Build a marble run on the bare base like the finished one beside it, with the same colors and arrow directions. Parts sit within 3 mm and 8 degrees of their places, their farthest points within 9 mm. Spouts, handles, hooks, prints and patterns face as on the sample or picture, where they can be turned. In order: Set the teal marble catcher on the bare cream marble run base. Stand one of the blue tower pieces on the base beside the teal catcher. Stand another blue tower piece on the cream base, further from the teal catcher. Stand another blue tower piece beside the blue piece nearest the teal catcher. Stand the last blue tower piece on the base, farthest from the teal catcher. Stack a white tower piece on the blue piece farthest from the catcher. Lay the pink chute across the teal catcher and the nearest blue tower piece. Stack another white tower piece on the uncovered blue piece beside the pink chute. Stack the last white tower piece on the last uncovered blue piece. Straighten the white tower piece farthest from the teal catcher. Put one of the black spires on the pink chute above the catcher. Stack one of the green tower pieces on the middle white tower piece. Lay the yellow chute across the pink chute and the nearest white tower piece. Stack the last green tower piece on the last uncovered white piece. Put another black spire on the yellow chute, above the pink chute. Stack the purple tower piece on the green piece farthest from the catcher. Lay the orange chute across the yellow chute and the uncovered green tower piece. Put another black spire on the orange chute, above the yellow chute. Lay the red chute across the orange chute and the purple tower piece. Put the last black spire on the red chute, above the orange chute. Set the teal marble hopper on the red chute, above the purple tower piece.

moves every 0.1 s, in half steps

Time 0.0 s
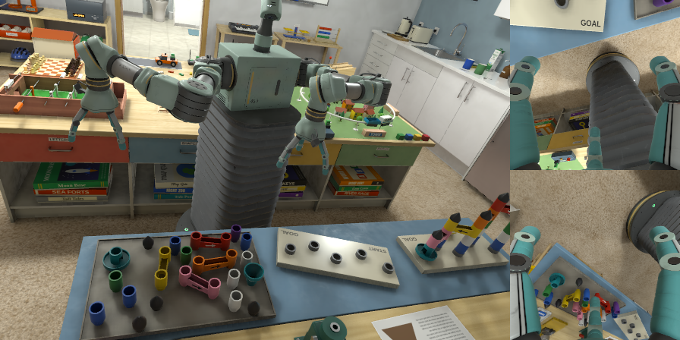C534 R410633464500600500588500548142t500418647i571541647m429541647e476586446 L562631468500600500413500451142t500582647i571459647m429459647e616579512

R502496504 L502498504
B501499497
B503497491
R499498503 B506494481
B509490470
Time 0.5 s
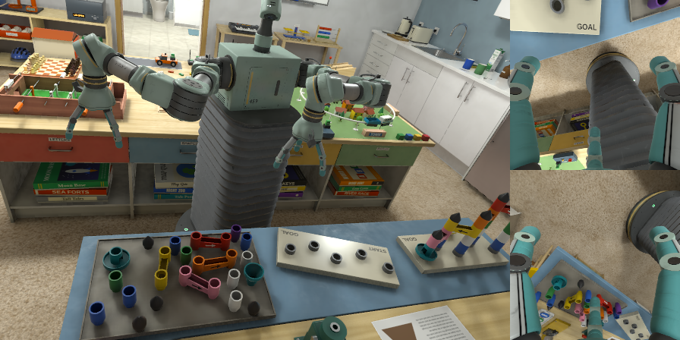C534 R407633466499600500589500546142t500418647i571541647m429541647e472586446 L559631466500600500412500453142t500582647i571459647m429459647e614579508

B512486460
B514483452
B516480444
B518478436
L500496504 B521476429
